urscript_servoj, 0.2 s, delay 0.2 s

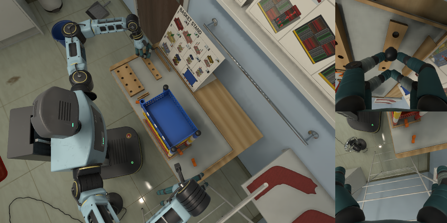R joints 142 51 -110 82 -60 116 -158, 437 -309 338, 0 0 -100, 98 17 0, 112, tips 19 -86 119, 19 86 119, -19 87 118, -19 -86 119. L joints 78 100 -75 103 -70 79 38, 406 459 90, 22 -30 -93, 80 60 0, 16, tips 19 16 129, 19 -16 130, -19 -5 126, -19 5 126. Torso joints 640. Base. Camera 365 -226 1066, 10 29 -95, 98 -19 4
servoj([2.4798, 0.8932, -1.9131, 1.4380, -1.0552, 2.0207, -2.7495]) # right
rq_move(0) # right
set_thumb([0.019, -0.086, 0.119]) # right
set_index([0.019, 0.086, 0.119]) # right
set_middle([-0.019, 0.087, 0.118]) # right
set_ring([-0.019, -0.086, 0.119]) # right
servoj([1.3693, 1.7519, -1.3158, 1.7966, -1.2294, 1.3727, 0.6700]) # left
rq_move(218) # left
set_thumb([0.019, 0.016, 0.129]) # left
set_index([0.019, -0.016, 0.130]) # left
set_middle([-0.019, -0.005, 0.126]) # left
set_ring([-0.019, 0.005, 0.126]) # left
set_torso([0.640])
set_base([0.000, 0.000, 0.0000])

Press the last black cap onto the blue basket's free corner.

set_index([0.019, 0.087, 0.118]) # right
set_middle([-0.019, 0.088, 0.118]) # right
set_ring([-0.019, -0.087, 0.118]) # right
servoj([1.4595, 1.6940, -1.1069, 1.9600, -1.1955, 1.5783, 0.9720]) # left
rq_move(252) # left
set_thumb([0.019, -0.006, 0.119]) # left
set_index([0.019, 0.017, 0.110]) # left
set_middle([-0.019, 0.016, 0.112]) # left
set_ring([-0.019, -0.016, 0.113]) # left
set_base([0.000, 0.000, -0.0002])
